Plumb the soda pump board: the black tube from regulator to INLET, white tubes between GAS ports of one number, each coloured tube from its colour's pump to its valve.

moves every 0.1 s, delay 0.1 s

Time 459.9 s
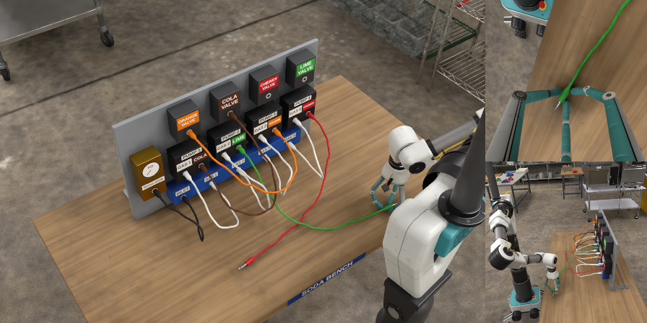C546 R612868548500600501456499590021t500483700i514508699m485509700e687745537

Rt500499500i496497500m499500500
Rt500502500i499499500m501499500
Rt500513496i490494495m513492495
Rt500522492i480488490m524486490
Rt500526489i473482485m528482486
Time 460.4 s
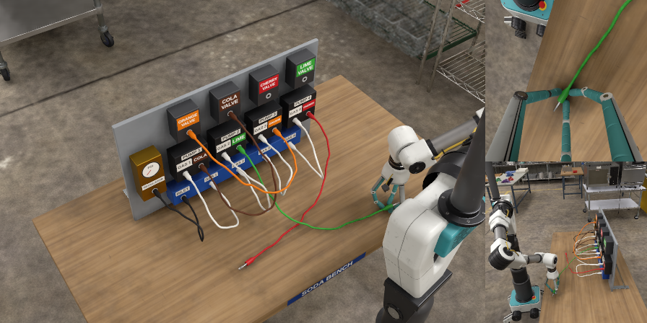C546 R612868548500600501456499590016t500484700i510507699m488508699e687745537

Ri477481488m519483490
R499494499t500525490i481480489m514483492
R498486500t500524491m513482492
R493473504500499500500i482479489
R486460508500497500500
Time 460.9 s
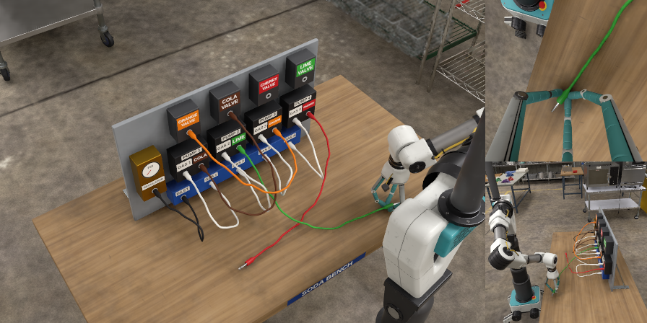C546 R611867548500600501456499590008t500486699i504507697m496507697e688745537

R478448514500491499500t500525490i484478489m513481491
R469439520501481498500e491490509
R464436524502472497500i485478490m512482492e483495513
R461438525503465496500e478498516
R461442525504462496500i486478490m511482492
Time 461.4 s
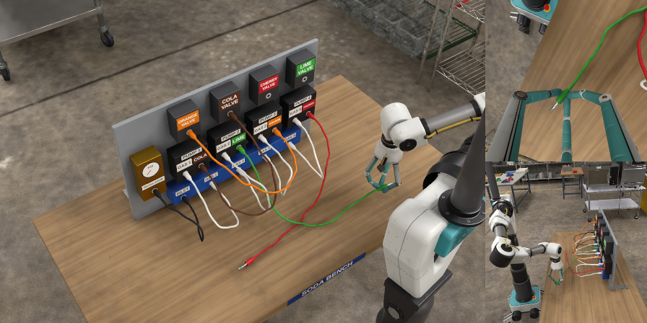C546 R603848555501600502442499581007t500484699i504505697m495505696e686741539

R463446524504461496500
R464449523504460497500t500527489i488478490m511483493
R466452522505460497500
R467453522505460498500i489478491m510483494
R468454521505460499500
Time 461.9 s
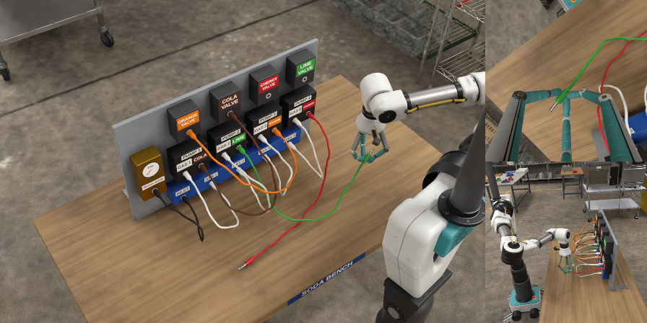C546 R589827566503600508409500541007t500483699i504504697m495504696e676742546

R468454522505460499500m508483494
R467454523505460500500i490478492
R466454525505460500500
R464453527505460501500e480490510
R461454531505461501500t500529488m507483494e476490511
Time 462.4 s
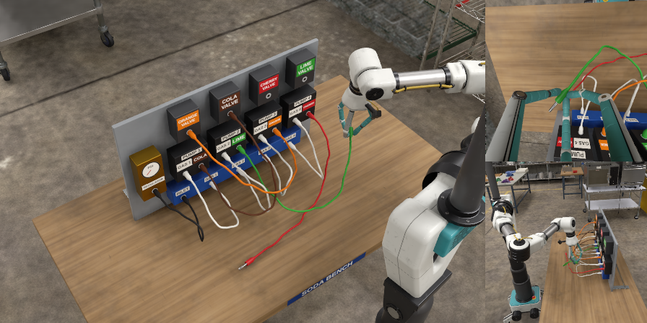C546 R576809576498599515401500488007t500483699i504504697m494503697e668740550

R458455536505463502500e474490511
R457462538505467502500i491478491m506482494e470493511
R459471539504474502500e469496510
R466483534503482501500e469497509
R474492528e476500506
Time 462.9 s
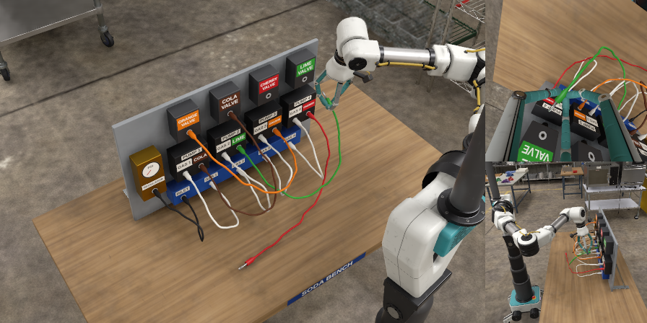C546 R560794591488598518417500443007t500482699i504503697m494503697e656737555

R483497519i492479492
R491499510
hold
R499499500
hold
